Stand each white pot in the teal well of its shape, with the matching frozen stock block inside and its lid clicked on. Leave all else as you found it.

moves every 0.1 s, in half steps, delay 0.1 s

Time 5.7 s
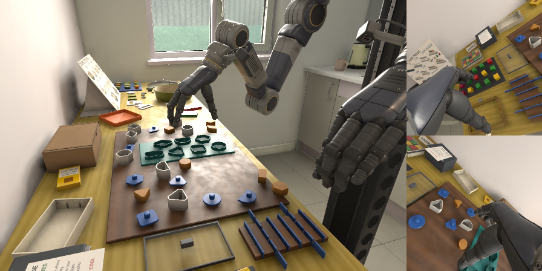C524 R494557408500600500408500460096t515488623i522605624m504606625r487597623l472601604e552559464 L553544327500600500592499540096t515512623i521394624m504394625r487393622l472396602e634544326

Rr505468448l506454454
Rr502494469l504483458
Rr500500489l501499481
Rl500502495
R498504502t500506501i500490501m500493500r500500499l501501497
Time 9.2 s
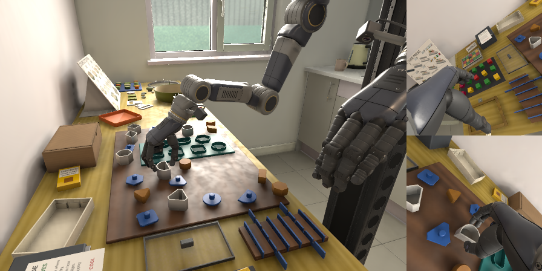C524 R470593407500600500408500460035t515521624i524572625m507572625r490540566l479539560e553560466 L553544327500600500592499540096t515512623i521394624m504394625r487393622l472396602e634544326

R500502502t500504500i500495500m500495500
R502498502t500499500i500495500m500499500
R502484502t500504499i500498499m499498499
R502464506500498500500t501510498i499497499m499496498r500500497l500500498
R504440516500488500500t501516497i499496499m500494498
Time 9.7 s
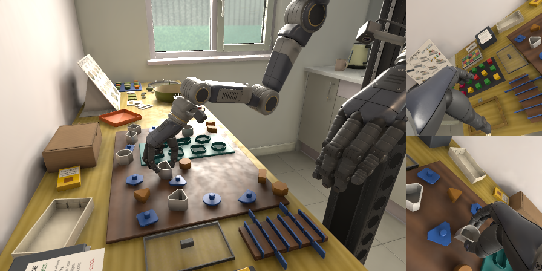C524 R470591407500600500408500460030t515522625i524567625m506568625r490540566l479539560e552559466 L553544327500600500592499540096t515512623i521394624m504394625r487393622l472396602e634544326

R506430528500476500500t501514497i499495499r500500497l500500497
R509446540500468500500i499493498m500493498r500500497
R511470548500464500500r500500497l501500498
R513488550500464500500r500500497l501501498
R513496548500464500500
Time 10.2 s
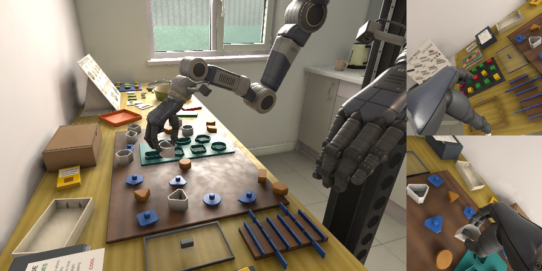C524 R472578416500600500422500438028t515524624i524567625m506568625r490540561l479540556e551560471 L553544327500600500592499540096t515512623i521394624m504394625r487393622l472396602e634544326

R511498548500464500500r500500497l500500498
R511500548500464498500
R511500548500462498500r500501498l500500498
R511498550500462500500
R513498550500464500500
